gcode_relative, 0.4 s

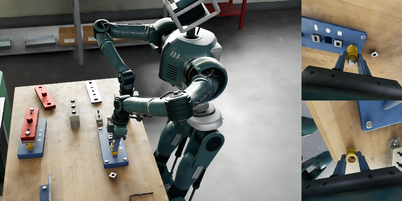R 301 -56 37, 0 0 -100, 99 -14 0, 31. L 425 197 87, 20 -2 -98, 10 99 0, 31. Base. Camera 703 1416 1154, -28 -78 -56, -95 32 2

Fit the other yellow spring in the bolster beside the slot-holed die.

T1 G91 G1 X0.0 Y0.0 Z0.0 A0.0 B0.0 C0.0 S0.0
T2 G91 G1 X0.0 Y0.0 Z-21.2 A0.0 B0.0 C0.0 S0.0
